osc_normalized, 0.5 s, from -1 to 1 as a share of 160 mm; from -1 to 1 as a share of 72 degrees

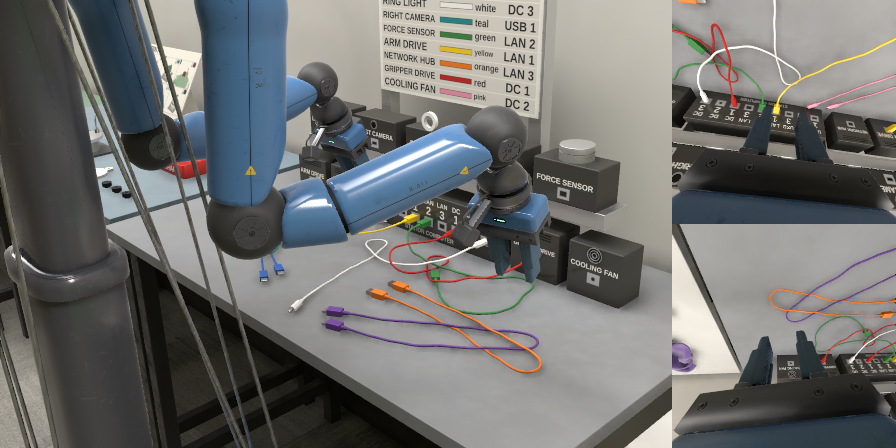R 387 -330 177, 34 8 -94, -22 97 0, 34. L 528 156 165, 43 0 -90, 0 100 0, 34. Base. Camera -425 -933 654, 58 72 -38, 76 -65 -5

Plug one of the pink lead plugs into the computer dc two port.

[0.002, 0.001, -0.001, 0.000, 0.000, 0.000, 0.28, 0.002, 0.002, -0.002, 0.000, 0.000, 0.000, 0.28, 0.259, 0.192, -0.002]
